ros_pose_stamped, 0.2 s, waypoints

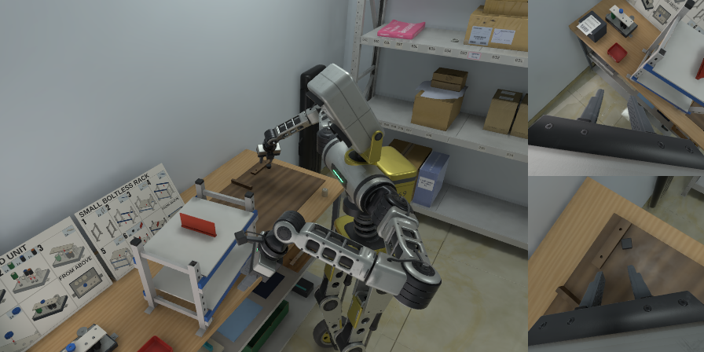R 175 -696 906, 3 -47 -88, -100 3 -5, 41. L 490 281 1183, 51 -18 -84, -34 -94 0, 43. Base. Camera 595 955 1943, -20 -81 -55, -97 26 -3
right_pose: {position: {x: 0.1754, y: -0.6963, z: 0.9057}, orientation: {x: 0.671, y: -0.700, z: 0.187, w: 0.159}}
right_gripper: {position: 0.0411}
left_pose: {position: {x: 0.4904, y: 0.2811, z: 1.1828}, orientation: {x: 0.945, y: -0.166, z: 0.279, w: 0.049}}
left_gripper: {position: 0.0427}
base: {forward: 0.0000, left: 0.0000, turn_left: 0.000}

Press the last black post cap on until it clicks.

right_pose: {position: {x: 0.1546, y: -0.7288, z: 0.8896}, orientation: {x: 0.648, y: -0.717, z: 0.175, w: 0.187}}
left_pose: {position: {x: 0.4905, y: 0.2810, z: 1.1828}, orientation: {x: 0.945, y: -0.166, z: 0.279, w: 0.048}}
